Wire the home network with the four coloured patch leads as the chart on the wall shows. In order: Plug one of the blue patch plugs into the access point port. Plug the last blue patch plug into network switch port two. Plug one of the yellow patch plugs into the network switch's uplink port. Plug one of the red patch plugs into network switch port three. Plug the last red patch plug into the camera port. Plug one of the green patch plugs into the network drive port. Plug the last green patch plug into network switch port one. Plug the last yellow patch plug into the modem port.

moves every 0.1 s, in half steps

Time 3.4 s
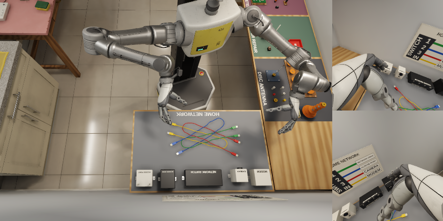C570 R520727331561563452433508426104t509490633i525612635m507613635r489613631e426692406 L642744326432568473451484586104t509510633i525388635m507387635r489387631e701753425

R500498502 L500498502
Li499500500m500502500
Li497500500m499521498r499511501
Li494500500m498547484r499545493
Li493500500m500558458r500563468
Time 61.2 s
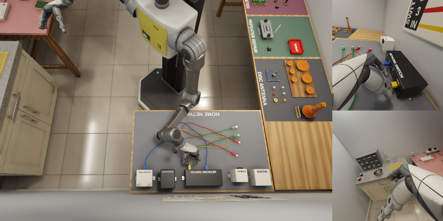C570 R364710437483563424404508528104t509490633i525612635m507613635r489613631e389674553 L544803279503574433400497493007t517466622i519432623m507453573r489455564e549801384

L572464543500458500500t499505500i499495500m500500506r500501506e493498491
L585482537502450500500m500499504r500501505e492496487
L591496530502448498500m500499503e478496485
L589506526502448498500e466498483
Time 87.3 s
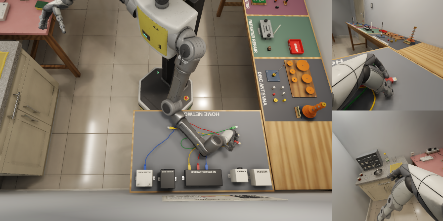C570 R364710437483563424404508528104t509490633i525612635m507613635r489613631e389675553 L617816312561574472457500410001t518462622i519438623m507452569r489455562e517792364

L503502482t500496498i501504498m500499499r499499499
L503504490t501495498r499499499
L503506496t500497499i500502499m500500503r500500502
L502506498t499502500i499498500m500501506r500501506
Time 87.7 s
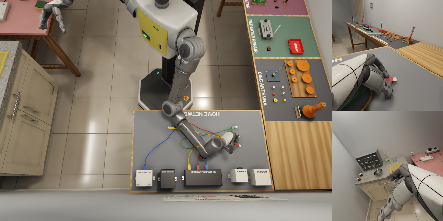C570 R364710437483563424404508528104t509490633i525612635m507613635r489613631e389675553 L618816309561574472458500409001t518462622i519437623m507451568r489454561e518791362

Lt499505501i499495501m500503509r501504508
L502506500t499506501i499494501m500500506r500502508
Li499495501m500500503r500501507
Lt500498500i500501500m500499504
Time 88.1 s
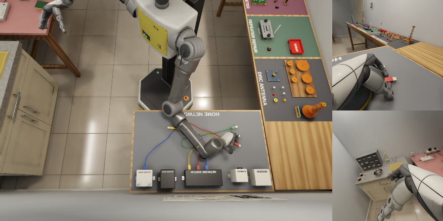C570 R364710437483563424404508528104t509490633i525612635m507613635r489613631e389675553 L618817309561574472457500410008t517467622i518431624m507453576r489457570e518791362

Lt501495500i501505500r500499502
hold
Lt501495500i501505500r500500499
Lt500498499i500501499
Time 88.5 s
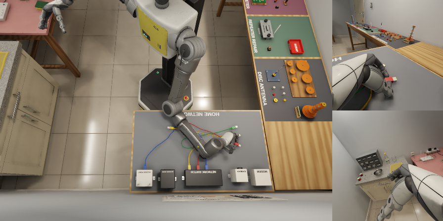C570 R364710437483563424404508528104t509490633i525612635m507613635r489613631e389675553 L618817309561574472457500409002t517463623i519435624m507453580r489456572e518791362

Lt501494498i501506497m500500499r500500498
Lt501489496i501510495m500500496r500500497
Lt501487495i502513494r500500497
Lt501487496i502512495m500500497r500500497
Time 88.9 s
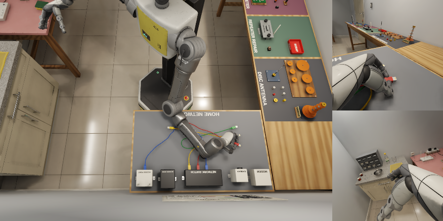C570 R364710437483563424404508528104t509490633i525612635m507613635r489613631e389675553 L618817309561574472457500410001t518461622i519436623m507453577r489456569e518791362

Lt501488496m500500497r500500497
Lt501488496m500500497r500500497
Lt501488496m500500497r500499497
Lt501488496m500500497r500499497
